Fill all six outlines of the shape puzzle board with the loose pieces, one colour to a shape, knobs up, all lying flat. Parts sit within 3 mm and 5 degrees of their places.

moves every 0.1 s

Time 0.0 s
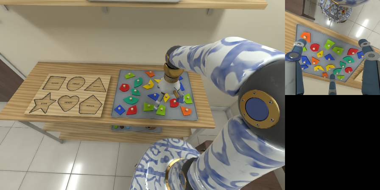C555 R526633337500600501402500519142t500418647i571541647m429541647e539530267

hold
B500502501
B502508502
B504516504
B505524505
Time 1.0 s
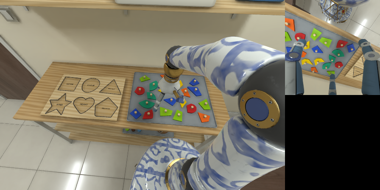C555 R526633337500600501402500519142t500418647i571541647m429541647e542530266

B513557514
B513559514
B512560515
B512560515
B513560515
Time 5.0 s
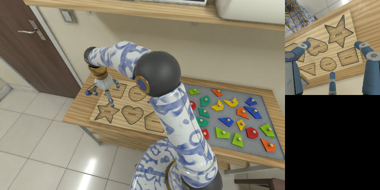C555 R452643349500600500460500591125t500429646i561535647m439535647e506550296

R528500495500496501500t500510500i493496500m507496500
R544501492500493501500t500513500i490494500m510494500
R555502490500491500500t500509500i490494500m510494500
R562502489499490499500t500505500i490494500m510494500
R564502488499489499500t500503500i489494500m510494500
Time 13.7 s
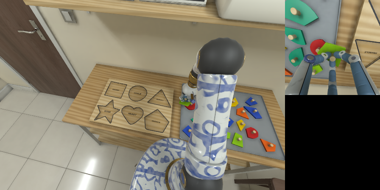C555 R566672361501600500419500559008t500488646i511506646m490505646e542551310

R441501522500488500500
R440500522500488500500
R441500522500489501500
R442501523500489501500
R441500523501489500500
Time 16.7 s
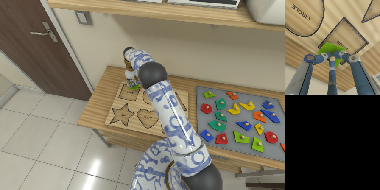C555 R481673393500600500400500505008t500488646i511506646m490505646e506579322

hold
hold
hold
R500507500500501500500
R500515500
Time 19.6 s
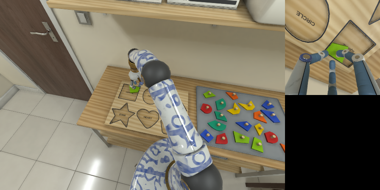C555 R489675392500600500401500514026t500479646i518510646m482510647e509578322

R556494495500514500500
R563499495500516500500
R565500495499516500500e525485499
R566500494499517500500e524488500
R566499494500517500500e526490500
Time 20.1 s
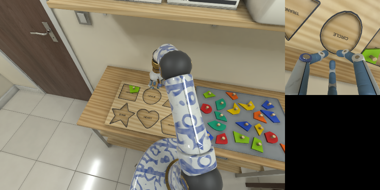C555 R523675390499600500409499542026t500479646i518510646m482510647e522568321

R566499494500516499500
R565500494500516499500
R566500494500516500500
R565500495500516500500
R565500495499517500500
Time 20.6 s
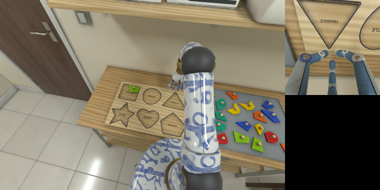C555 R558674387499600500426499567026t500479646i518510646m482510647e538565322

R565500495499517499500
R566500494500516499500e527508504
R565500494500516500500e528510504
R565500494500516500500e531513504
R566500495500516500500e533516503
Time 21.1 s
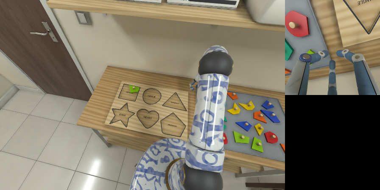C555 R593675384499600500450500586026t500479646i518510646m482510647e554570324

R562500495500516499500
R557500495501515499500
R545504496501511499500
R528511498500507500500
R512513499500503500500
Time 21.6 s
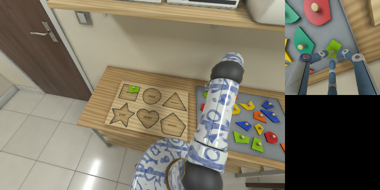C555 R616678382499600500468500595026t500479646i518510646m482510647e569580325

R504507500
hold
hold
hold
R499507501
R498514501t500502500i499499500m502500500
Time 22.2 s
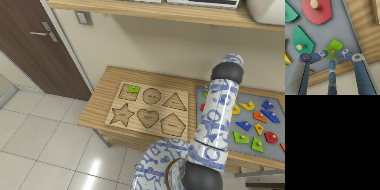C555 R617680382500600500468500595026t500479646i518510646m482510647e570582326

R499516501t500503499i496498498m504498498
R500513501t500502500i498499500m502499500
R500508500t500504500i496498500m504498500
hold
Rt500504500i496498500m503498500
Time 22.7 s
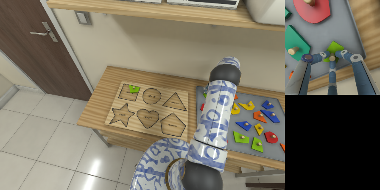C555 R617685383500600500468500595019t500483646i515508646m485509646e570585327

Rt500504500i496498500m503498500
Rt500504500i496498500m503498500
Rt500502500i496498500m503498500
Rt500499500i501500500m504498500
Rt500501499i499499499m501500499
Rt500505498i495497497m504498497
Rt500509496i490495495m508496495
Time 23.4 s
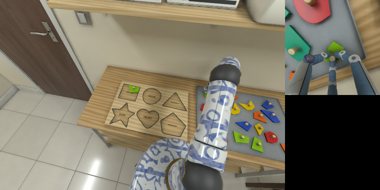C555 R616685383500600500468500595010t500487646i511506646m490506646e570585327

Rt500510496i488494494m510494495
R500499500
R500488500t500508496
R499476500i490493494
R491469499500498500500
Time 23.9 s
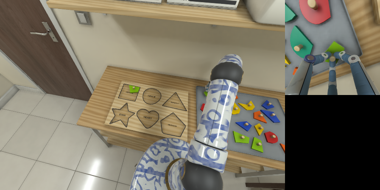C555 R616679382500600500468500595008t500488646i510506646m490506646e570582326

R480469500500496500500
R463479500500492500500
R449492498500489500500e467475496
R440498498500487500500
R437499498499486500500
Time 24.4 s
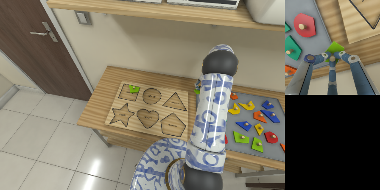C555 R595672382500600501454499589008t500488646i510506646m490506646e556568322

R437499497499486500500
R437500498499486500500
R437500498500486500500
R437500498500486501500
R437499498499487501500e470493493
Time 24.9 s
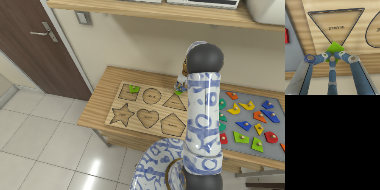C555 R558672380500600501431500572008t500488646i510506646m490506646e540560318

R437499498499486500500e469496494
R437500498500486500500e471497494
R438500498500486501500
R437500498500486501500
R436500498500486500500
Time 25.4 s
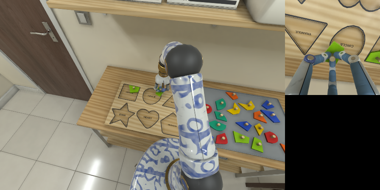C555 R524672379500600500414500552008t500488646i510506646m490506646e524559315

R436500498500486500500
R438500498500487501500
R438500498500487501500
R439500498500486500500e472512497
R446503498500488500500e474514498
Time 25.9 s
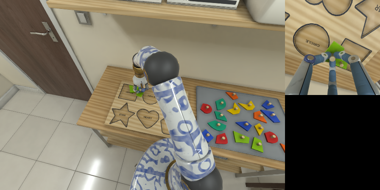C555 R491672378500600500404500529008t500488646i510506646m490506646e510563313

R457507499500491501500e480514501
R475512499500494501500e488513504
R489516500e494511505
R497511501i491492494m510495494
R500504500
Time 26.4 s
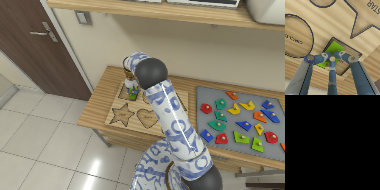C555 R481677378500600500402500522008t500487646i510506646m490506646e504569314

hold
hold
hold
hold
R500505500500497500500
R499510500500495500500
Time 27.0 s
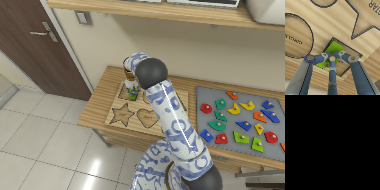C555 R481679378500600500402500519008t500487646i511506646m490506646e504569315

R499511500
R500509499
R501507499
R501505500
R501503501
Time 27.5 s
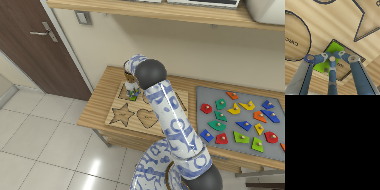C555 R481683378500600500402500518008t500487646i511506646m490506646e504572316

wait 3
Rt500504498i495497497m504497497
Rt500500501i499500500m501500500
Rt500499500i501500500m499500500
Rt500498500i501500500m499501500
Rt500498499i502501499m498501499
Rt500497500i503501500m498501500
Rt500497500i503501500m498501500
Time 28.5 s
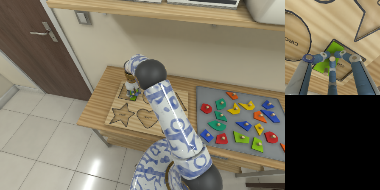C555 R481683378500600500402500518014t500484646i513507646m488507646e504572316

Ri502501500
R501494499t500495500i504503500m496503500
R502483499m495503500
R509477496500502500500m496502501
R521480490500506500500
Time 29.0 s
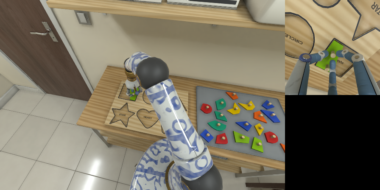C555 R483677377500600500402500519025t500479646i517510646m483510646e505568314

R535488483500510500500
R548495478500513500500m499500500
R555498474499515499500
R557499473499516499500
R558500473499516500500e521481489
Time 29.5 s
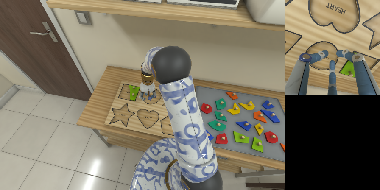C555 R508674366500600501409500542026t500479646i518510646m482510647e516554308

R558500473499515500500
R557500473499515499500
R557500473499516499500
R557500473500516500500
R557499473500516500500
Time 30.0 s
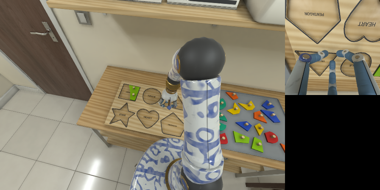C555 R539674351499600501425499566026t500479646i518510646m481510647e530546303

R557499474499516499500
R557500474499516499500
R557500473499515500500
R557500473500515500500e525498496
R557500474500516499500
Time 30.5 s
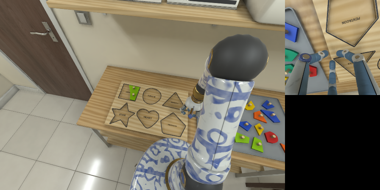C555 R566674339499600500444499583026t500479646i518510646m481510647e545544300

R556500474499516499500
R557500474499516500500
R557500474500516500500
R556500474500515499500
R557500474500515499500
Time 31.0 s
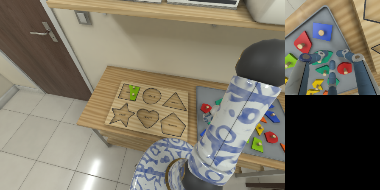C555 R600674323499600500474499596026t500479646i518510646m481510647e561545298

R557500474500516499500
R557500473500516499500e528511501
R557500473499516499500
R558500474499515500500
R558500474500516500500
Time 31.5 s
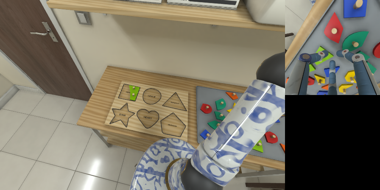C555 R628675311499600500500500600026t500479646i518510646m481510647e577552298

R557500473500516499500
R554500475500515499500
R549500478500513499500
R538504483500510499500
R523511489500506499500
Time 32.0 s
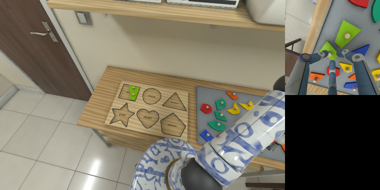C555 R657675297499600500527500596026t500479646i518510646m481510647e594563295

R510512495500503499500
R503507498
hold
hold
hold
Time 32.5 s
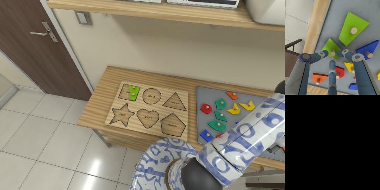C555 R660679295500600500530500595026t500479646i518510646m481510647e596566295

hold
R500506501
R501512501t500502500i499499500m502499500e503509505
R501515501i497498499m504498499
R500513500t500501500i499499500m502499500
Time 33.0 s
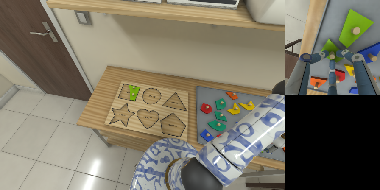C555 R660684296500600500530500595022t500480646i516509646m484509646e598568296

R500508500t500504500i497498500m504498500
Ri497499501
Rt500504500m504498500
Rt500504500i496498500m504498500
Rt500504500i496497500m504498500
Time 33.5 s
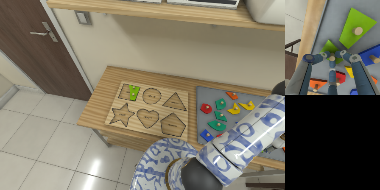C555 R660685296500600500530500595014t500485646i513508647m488507646e598569296

Rt500502500i496497500m504498500
Rt500498500i500499500m504498500
Rt500502500i498498499m502499499
Rt500506497i493496496m506497496
Rt500509496i489494494m510495494
Rt500509495i488493493m511494493
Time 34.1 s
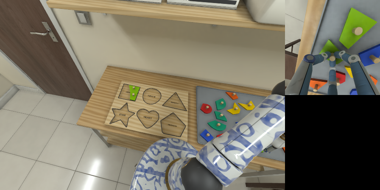C555 R660685296500600500530500595009t500487646i511506647m491506646e598569296

R500498500t500508497m510494494
R500487500
R498475500
R491469504500497500500t500508496i489494494
R480470508500494500500
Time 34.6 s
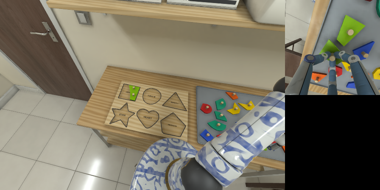C555 R658675297500600500527500596008t500487646i511506646m491505646e594564295

R464481515500490500500
R450492521500486500500
R443499525500483500500
R440500525500482501500e465480504
R440500525500482501500
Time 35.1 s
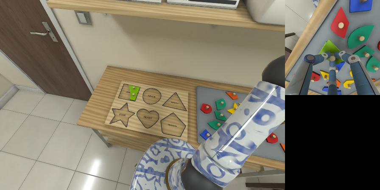C555 R633671307501600501503499600008t500487646i511506646m491505646e577550296

R440500526499482501500
R440499526499483501500
R440499525500483501500
R440500525500482501500
R441500525500482501500
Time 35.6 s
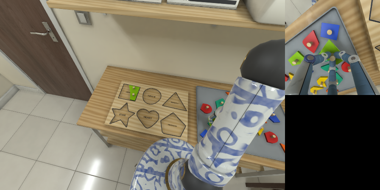C555 R601671321501600500470500595008t500487646i511506646m491505646e560543295

R441500525500483501500
R441500525500483500500m510495495
R440500525500482500500e470498503
R441499526500482501500e471500504
R441499526500483501500
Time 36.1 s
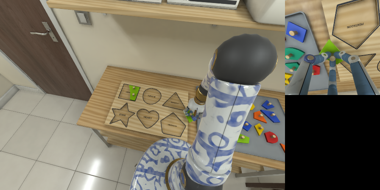C555 R569671334501600500441501581008t500487646i510506646m491506646e544541296

R441500526500483501500
R440500525500482501500
R441500525500482501500
R441500526501483501500
R441500526501483501500
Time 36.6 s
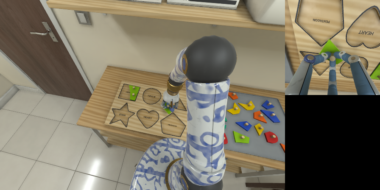C555 R533672349500600500417500555008t500487646i510506646m491506646e530544299

R440500526500482500500e473512509
R441500526500482500500e472514509
R440500526501482501500e474515510
R441499525501483501500
R441499526500483501500
